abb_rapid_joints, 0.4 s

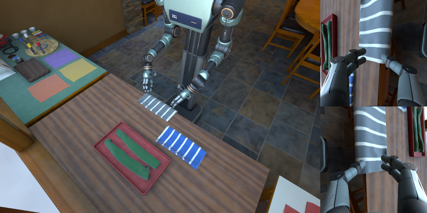R joints -25 -8 103 30 -49 -28, 396 -96 840, 52 44 -73, 82 0 58, 35, tips 0 -27 145, 12 25 146, -12 25 147. L joints -27 -2 106 28 -48 -21, 390 146 841, 54 -36 -76, -82 0 -58, 34, tips 0 26 146, 12 -25 147, -12 -25 147. Torso joints 861. Base. Camera 1018 506 1724, -49 -38 -78, -62 79 0
T_ROB_R: MoveAbsJ [-24.7,-7.8,102.7,30.0,-49.5,-28.2], vmax, fine, tool0;
T_ROB_R: g_MoveTo 35.1;
T_ROB_R: Set_thumb [0.0,-27.0,145.2];
T_ROB_R: Set_index [11.5,25.1,146.5];
T_ROB_R: Set_middle [-11.5,25.3,146.5];
T_ROB_L: MoveAbsJ [-26.9,-1.6,106.1,28.1,-47.6,-21.4], vmax, fine, tool0;
T_ROB_L: g_MoveTo 34.5;
T_ROB_L: Set_thumb [0.0,26.4,145.5];
T_ROB_L: Set_index [11.5,-25.1,147.0];
T_ROB_L: Set_middle [-11.5,-25.4,146.6];
Set_torso [861.1];
Set_base [0.0,0.0,0.0];

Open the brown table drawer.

T_ROB_R: MoveAbsJ [-23.6,-7.6,101.6,29.9,-49.6,-27.7], vmax, fine, tool0;
T_ROB_R: Set_thumb [0.0,-26.6,145.8];
T_ROB_R: Set_index [11.5,25.2,146.4];
T_ROB_L: MoveAbsJ [-25.8,-1.6,105.0,27.9,-47.9,-21.1], vmax, fine, tool0;
T_ROB_L: g_MoveTo 34.6;
T_ROB_L: Set_index [11.5,-25.1,146.9];
T_ROB_L: Set_middle [-11.5,-25.0,146.6];
Set_base [-83.7,4.0,0.1];
